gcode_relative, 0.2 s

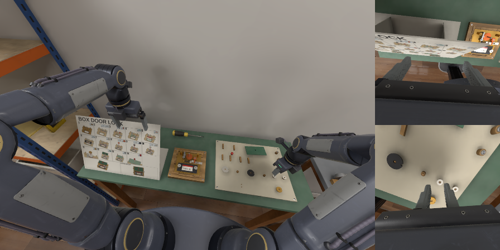R 399 -384 932, 0 0 -100, 51 -86 0, 27. L 404 298 1152, 0 0 -100, 0 -100 0, 110. Base. Camera 50 11 1590, 66 10 -74, 14 -99 0

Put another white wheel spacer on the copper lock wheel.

T1 G91 G1 X-0.5 Y-4.1 Z-16.2 A0.0 B0.0 C-0.5 S26.7
T2 G91 G1 X0.2 Y-0.4 Z0.0
